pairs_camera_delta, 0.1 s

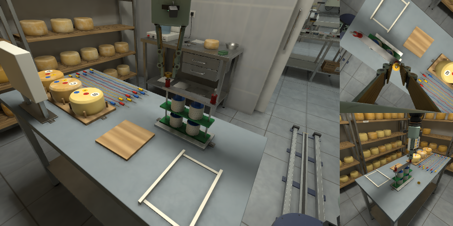R -6 -166 663, -5 82 57, -99 -9 4, 29. Base. Camera 496, 6 -82 -56

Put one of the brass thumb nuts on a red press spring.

position x=+0 y=+4 z=+3 rotation rx=+0.0 ry=+0.0 rz=+0.1 grip=-6 | base forward=+0 left=+0 turn_left=+0.0
